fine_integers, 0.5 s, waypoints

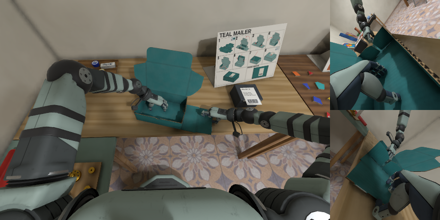R 454 -235 8, 16 30 -94, 44 83 34, 30, tips 12 9 91, 13 67 92, 5 37 62, -8 34 55. L 516 28 15, 1 -1 -100, 4 100 -1, 62, tips 13 -2 104, 18 -76 105, 3 -76 105, -11 -76 102. Base. Head -1 58. Camera 116 -3 644, 53 -1 -85, -2 -100 0
45362,-23528,843,7229,29243,5070,3005,1226,937,9073,1295,6732,9152,519,3672,6185,-841,3406,5532,51612,2800,1451,693,31288,-180,6202,1254,-160,10442,1758,-7636,10524,337,-7607,10525,-1061,-7638,10245,0,0,0,-233,10124

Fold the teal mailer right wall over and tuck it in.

45781,-22479,3619,6999,28320,7619,2839,1384,1121,9058,1285,6718,9147,521,3673,6195,-840,3406,5541,51322,2757,-21,685,31461,-48,4733,1334,-1126,10463,1758,-7637,10526,209,-8487,10687,-1057,-7658,10244,-5,-5,-1,-219,10124
